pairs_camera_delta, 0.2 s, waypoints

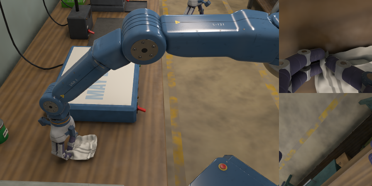R 274 -365 1368, -1 76 65, -73 44 -52, 126, tips 0 -75 146, 12 74 147, -12 74 147. L -241 196 899, -2 77 64, 40 -58 71, 1, tips 0 9 142, 12 -9 144, -12 -10 144. Camera 1549, 1 -76 -65

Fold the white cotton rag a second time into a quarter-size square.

R: position x=+0 y=+0 z=+0 rotation rx=+0.1 ry=+0.0 rz=+0.0 | L: position x=+0 y=+1 z=+0 grip=+19 thumb thumb_x=+0 thumb_y=+11 thumb_z=+4 index index_x=+0 index_y=-9 index_z=+2 middle middle_x=+0 middle_y=-9 middle_z=+3
